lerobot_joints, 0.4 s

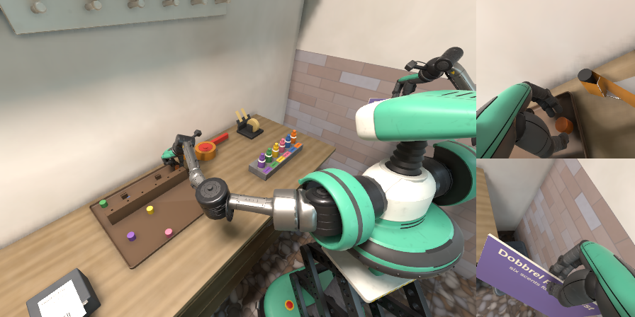R joints 130 87 -73 117 -95 106 -136, 395 -394 342, 0 0 -100, 94 -33 0, 0, tips 15 39 124, 23 52 125, 5 52 125, -10 43 56, -22 42 51. L joints 78 58 -65 60 53 -60 46, 651 541 37, 4 -2 -100, -77 -63 -2, 33, tips 15 -23 124, 24 -70 125, 6 -72 125, -10 -40 66, -21 -39 60. Torso joints 212. Base. Camera -177 538 717, 72 -27 -63, -34 -94 2
{"right_j1.pos": 129.8, "right_j2.pos": 87.1, "right_j3.pos": -73.1, "right_j4.pos": 117.2, "right_j5.pos": -95.3, "right_j6.pos": 106.3, "right_j7.pos": -136.1, "right_grip.pos": 0, "right_thumb_x.pos": 14.5, "right_thumb_y.pos": 39.0, "right_thumb_z.pos": 123.9, "right_index_x.pos": 23.1, "right_index_y.pos": 52.0, "right_index_z.pos": 125.4, "right_middle_x.pos": 5.1, "right_middle_y.pos": 52.2, "right_middle_z.pos": 125.3, "right_ring_x.pos": -10.1, "right_ring_y.pos": 43.1, "right_ring_z.pos": 55.9, "right_little_x.pos": -21.8, "right_little_y.pos": 41.6, "right_little_z.pos": 50.8, "left_j1.pos": 78.0, "left_j2.pos": 58.4, "left_j3.pos": -64.9, "left_j4.pos": 59.9, "left_j5.pos": 52.6, "left_j6.pos": -59.8, "left_j7.pos": 46.0, "left_grip.pos": 34, "left_thumb_x.pos": 15.1, "left_thumb_y.pos": -23.4, "left_thumb_z.pos": 124.1, "left_index_x.pos": 24.0, "left_index_y.pos": -70.3, "left_index_z.pos": 125.3, "left_middle_x.pos": 6.3, "left_middle_y.pos": -71.6, "left_middle_z.pos": 124.8, "left_ring_x.pos": -9.6, "left_ring_y.pos": -40.3, "left_ring_z.pos": 66.0, "left_little_x.pos": -20.8, "left_little_y.pos": -39.2, "left_little_z.pos": 59.6, "t1.pos": 211.9, "forward.pos": 0.0, "left.pos": 0.0, "turn_left.pos": 0.0}

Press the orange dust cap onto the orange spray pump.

{"right_j1.pos": 129.8, "right_j2.pos": 87.1, "right_j3.pos": -73.1, "right_j4.pos": 117.2, "right_j5.pos": -95.3, "right_j6.pos": 106.4, "right_j7.pos": -136.1, "right_grip.pos": 0, "right_thumb_x.pos": 15.7, "right_thumb_y.pos": 58.2, "right_thumb_z.pos": 116.0, "right_index_x.pos": 20.8, "right_index_y.pos": 40.8, "right_index_z.pos": 121.0, "right_middle_x.pos": 5.0, "right_middle_y.pos": 43.9, "right_middle_z.pos": 121.0, "right_ring_x.pos": -10.4, "right_ring_y.pos": 42.5, "right_ring_z.pos": 56.2, "right_little_x.pos": -21.5, "right_little_y.pos": 41.6, "right_little_z.pos": 50.8, "left_j1.pos": 76.9, "left_j2.pos": 58.1, "left_j3.pos": -65.0, "left_j4.pos": 59.4, "left_j5.pos": 52.3, "left_j6.pos": -58.5, "left_j7.pos": 46.4, "left_grip.pos": 22, "left_thumb_x.pos": 15.0, "left_thumb_y.pos": -29.0, "left_thumb_z.pos": 124.0, "left_index_x.pos": 23.9, "left_index_y.pos": -63.0, "left_index_z.pos": 125.5, "left_middle_x.pos": 6.3, "left_middle_y.pos": -64.7, "left_middle_z.pos": 125.0, "left_ring_x.pos": -10.6, "left_ring_y.pos": -40.3, "left_ring_z.pos": 66.0, "left_little_x.pos": -21.9, "left_little_y.pos": -39.2, "left_little_z.pos": 59.5, "t1.pos": 211.9, "forward.pos": 0.0, "left.pos": -0.2, "turn_left.pos": 0.0}
